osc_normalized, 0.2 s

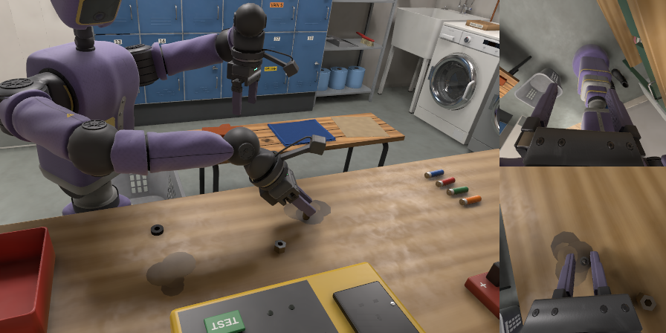R 585 -18 34, 63 37 -68, 50 -86 0, 21. L 372 142 130, 0 0 -100, 0 -100 0, 68. Camera 699 -567 452, -33 78 -53, 90 43 6

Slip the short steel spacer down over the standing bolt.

[-0.033, -0.023, 0.205, 0.000, 0.000, 0.000, -0.79, 0.000, 0.000, 0.000, 0.000, 0.000, 0.000, -1.00]
